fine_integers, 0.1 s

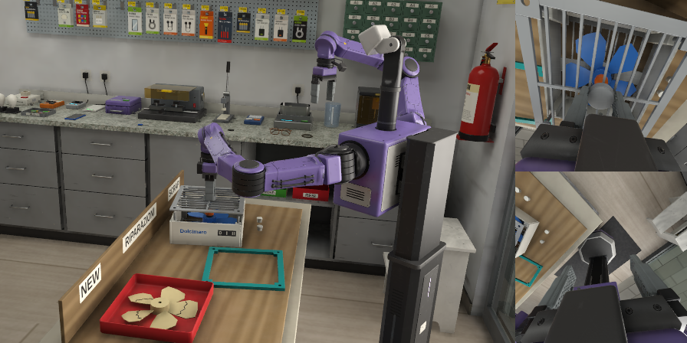R 408 -119 450, 0 0 -100, 0 -100 0, 94. L 506 378 150, 0 0 -100, 65 -76 -1, 42. Base. Camera -708 1564 787, 62 -73 -31, -75 -66 5
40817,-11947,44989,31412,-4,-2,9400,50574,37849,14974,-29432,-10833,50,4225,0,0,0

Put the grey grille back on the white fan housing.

40759,-11896,45011,31418,-8,7,9400,50627,37919,14880,-29438,-10828,-20,3226,2,-1,2
